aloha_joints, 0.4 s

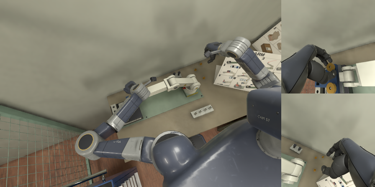R joints 48 51 -59 118 28 -105 42, 474 -215 364, 1 0 -100, 99 -17 1, 19, tips 14 23 124, 15 71 126, 7 43 74, -9 40 66, -22 39 59. L joints 61 81 -103 114 39 -74 83, 478 251 281, 0 0 -100, -94 -34 -1, 23, tips 21 -27 124, 24 -66 126, 6 -63 124, -10 -40 58, -22 -41 52. Torso joints 708. Base. Camera 98 245 1065, 41 -3 -91, -34 -93 -13
[1.064, 1.421, -1.802, 1.988, 0.681, -1.295, 1.451, 0.24, 0.021, -0.027, 0.124, 0.024, -0.066, 0.126, 0.006, -0.063, 0.124, -0.010, -0.040, 0.058, -0.022, -0.041, 0.052, 0.835, 0.884, -1.036, 2.057, 0.496, -1.833, 0.731, 0.19, 0.014, 0.023, 0.124, 0.015, 0.071, 0.126, 0.007, 0.043, 0.074, -0.009, 0.040, 0.066, -0.022, 0.039, 0.059, 0.708, 0.000, 0.000, 0.000]

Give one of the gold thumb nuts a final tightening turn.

[1.065, 1.421, -1.802, 1.989, 0.681, -1.294, 1.450, 0.36, 0.016, -0.022, 0.124, 0.024, -0.071, 0.125, 0.006, -0.071, 0.125, -0.010, -0.041, 0.062, -0.022, -0.040, 0.055, 0.835, 0.884, -1.036, 2.058, 0.497, -1.834, 0.732, 0.19, 0.015, 0.023, 0.124, 0.015, 0.071, 0.126, 0.006, 0.043, 0.074, -0.009, 0.040, 0.065, -0.021, 0.039, 0.059, 0.708, 0.000, 0.000, 0.001]
